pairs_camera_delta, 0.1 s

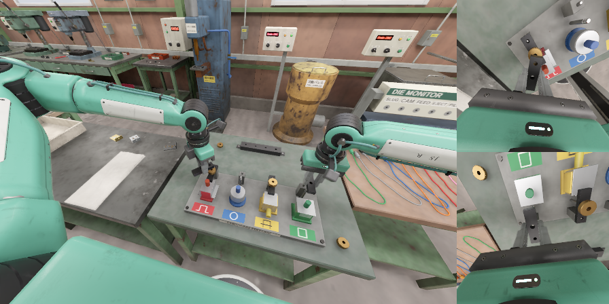R 278 101 512, 1 72 69, -97 -17 18, 22. L -91 56 547, -1 73 68, 55 57 -61, 22. Base. Camera 558, 0 -73 -69

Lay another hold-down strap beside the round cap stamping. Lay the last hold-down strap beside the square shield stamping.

R: position x=-6 y=+6 z=-1 rotation rx=-0.2 ry=-0.1 rz=+0.2 grip=-22 | L: position x=+30 y=-2 z=-3 rotation rx=+0.2 ry=-6.6 rz=-6.5 grip=-22 | base forward=+0 left=+0 turn_left=+0.0
